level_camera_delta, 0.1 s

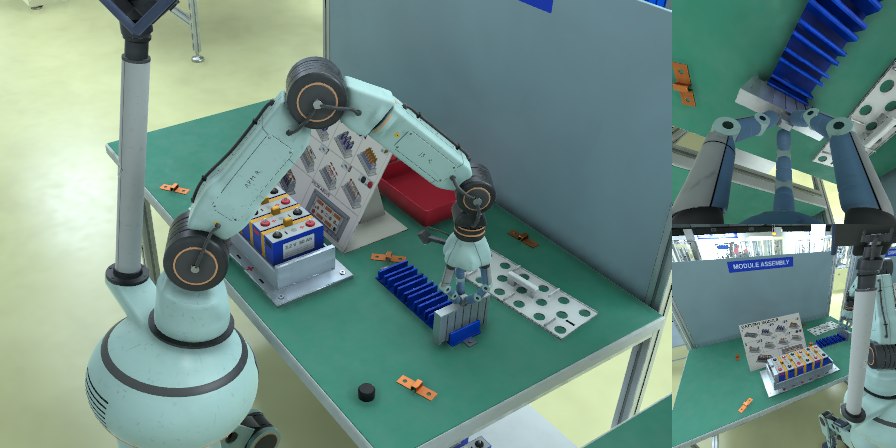R 256 1048 1300, 0 100 0, 84 0 54, 17, tips 0 -16 146, 14 9 145, -14 8 146. Base. Camera 1153, 0 56 83, 100 0 0

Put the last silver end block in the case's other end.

R500504500500500500490t500506497i492496497m508496496 B500500500
